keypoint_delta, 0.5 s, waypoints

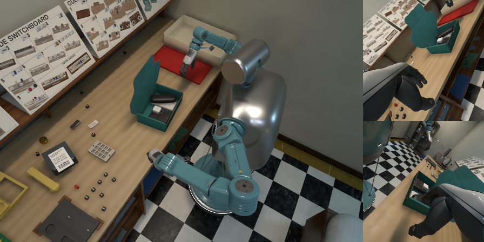R 123 1042 1104, 0 100 0, -61 0 -79, 70, tips 15 4 124, 21 90 125, 4 89 125. L -24 1047 502, -1 100 0, 61 1 -79, 40, tips 15 -19 124, 21 -74 125, 4 -74 125. Base. Camera 2017, 7 81 58, 100 -8 0

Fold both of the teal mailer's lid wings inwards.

R498464501504500503499500496t500500500i500500500m500500500 L499462500502501497496501504t500500500i500500500m500500500 B500500500
